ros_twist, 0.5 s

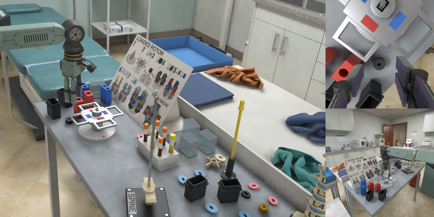R 604 380 130, 0 0 -100, -72 -69 0, 47. Base. Camera 249 -858 788, 45 75 -48, 88 -47 8

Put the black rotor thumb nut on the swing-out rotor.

twist: {linear: {x: -0.034, y: 0.041, z: -0.038}, angular: {x: 0.00, y: 0.00, z: 0.46}}
gripper: {position: 0.047}
cmd_vel: {linear: {x: 0.000, y: 0.000}, angular: {z: 0.000}}
